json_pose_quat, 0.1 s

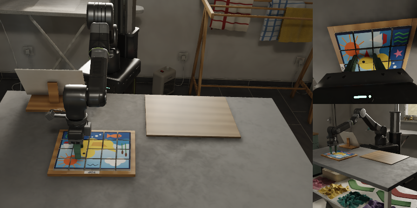R 729 220 35, 0 0 -100, -93 -38 0, 47. Base. Camera 1543 732 862, -80 -24 -55, -32 94 6
{"arm": {"position": [0.729, 0.220, 0.035], "rotation": [0.002, 0.829, -0.559, -0.001], "gripper": 0.047}, "base": [0.000, 0.000, 0.000]}

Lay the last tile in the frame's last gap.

{"arm": {"position": [0.730, 0.220, 0.032], "rotation": [0.001, 0.829, -0.559, 0.000], "gripper": 0.042}}
